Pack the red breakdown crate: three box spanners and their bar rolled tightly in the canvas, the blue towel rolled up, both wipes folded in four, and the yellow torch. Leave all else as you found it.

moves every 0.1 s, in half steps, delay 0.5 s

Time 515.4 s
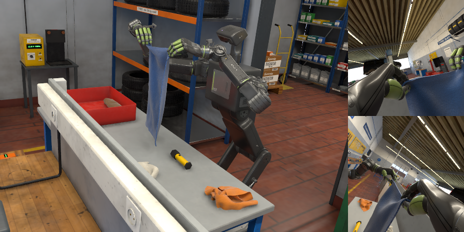C521 R476576699532569436515429431000t516544623i523557625m505555625r488551622l472553609e487617779 L507576651416552514554577535000t516455622i521441626m504446624r487449622l472446609e610616615

R451504468484524500500 L445504470489492506500
R452504469484524500500 L449502472489492506500
R455504470486524501500 L452500472489492506500e469502510
R456502471486522501500 L452500472491492505500
R455504470486522501500 L452500472491492505500
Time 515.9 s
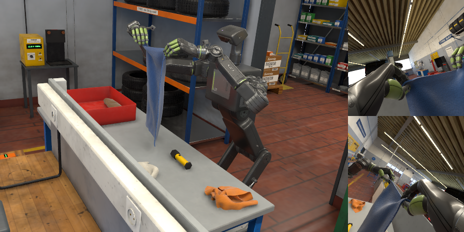C521 R470576695526566430509426434000t516544623i523557625m505555625r488551622l472553609e487619778 L501576647415551510552579533000t516455622i521441626m504446624r487449622l472446609e606617616

R456504468487522500500 L452502472491494505500
R458504470488522502500 L453502471492494506500
R460504473488520502500 L457502473492494506500
R464504475491518502500m500492496 L461502478492494506500
